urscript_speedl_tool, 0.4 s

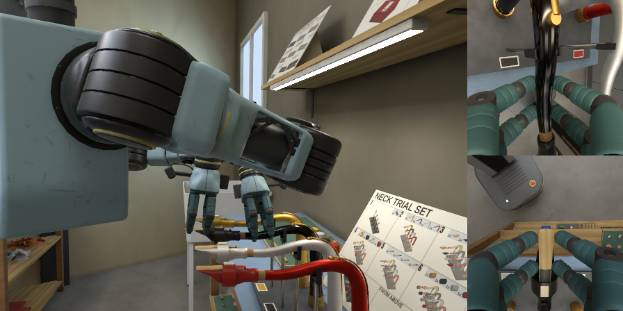R -78 216 781, -14 99 -2, -14 0 99, 17, tips 19 -15 131, 19 18 131, -19 16 131, -19 -16 131. L 68 235 799, 16 87 -46, 4 -48 -88, 13, tips 19 14 131, 19 -15 131, -19 -15 131, -19 12 131. Base. Camera 427, 0 7 100, 100 -1 0

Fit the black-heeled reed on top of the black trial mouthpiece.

speedl(in_tool([0.155, -0.002, 0.017, -0.01, -0.02, 0.07]), a=5) # right
rq_move(202) # right
set_thumb([0.000, -0.005, 0.000]) # right
set_index([0.000, 0.000, 0.000]) # right
set_middle([0.000, 0.003, 0.000]) # right
set_ring([0.000, -0.002, 0.000]) # right
speedl(in_tool([-0.001, -0.001, 0.000, 0.00, 0.00, 0.00]), a=5) # left
rq_move(255) # left
set_thumb([0.000, 0.000, 0.000]) # left
set_index([0.000, 0.000, 0.000]) # left
set_middle([0.000, 0.000, 0.000]) # left
set_ring([0.000, 0.000, 0.000]) # left
set_base([0.000, 0.000, 0.000])
